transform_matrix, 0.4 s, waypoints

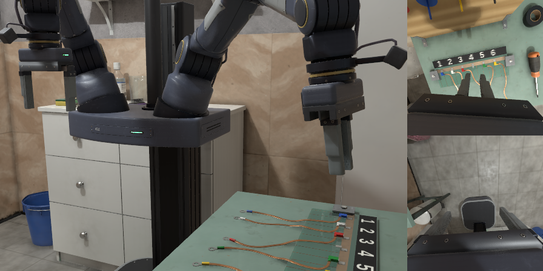R 445 13 201, 0 0 -100, 0 -100 0, 110. L 505 631 144, 1 15 -99, 96 -29 -3, 21. Camera 1097 670 295, -90 -39 -19, -40 92 -1
right matrix: 1.000 -0.001 -0.001 0.445 -0.001 -1.000 -0.002 0.013 -0.001 0.002 -1.000 0.201; gripper: 0.110
left matrix: 0.289 0.957 0.013 0.505 0.947 -0.287 0.146 0.631 0.144 -0.030 -0.989 0.144; gripper: 0.021

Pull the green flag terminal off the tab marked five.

right matrix: 1.000 -0.001 -0.001 0.445 -0.001 -1.000 -0.001 0.013 -0.001 0.001 -1.000 0.201
left matrix: -0.008 1.000 -0.006 0.545 0.984 0.009 0.179 0.640 0.179 -0.004 -0.984 0.070
